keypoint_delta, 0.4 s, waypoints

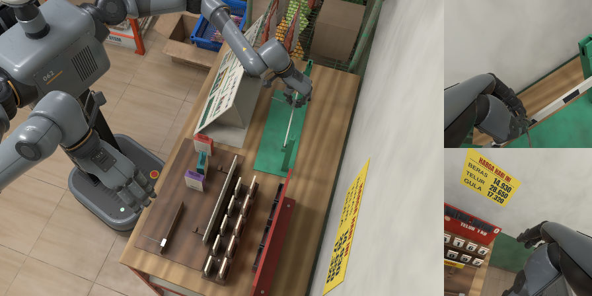R -219 799 346, 0 100 0, 79 0 -61, 96, tips 17 -13 122, 29 106 123, 6 107 125, -18 107 121. L 222 1115 772, -4 100 0, -97 -4 26, 7, tips 17 -34 123, 24 -57 125, 6 -58 124, -14 -42 57. Camera 1323, -2 88 47, 100 2 0

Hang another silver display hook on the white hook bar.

R500500500 L504508498506500500493500504t502485495i499510496m500505498r500500500
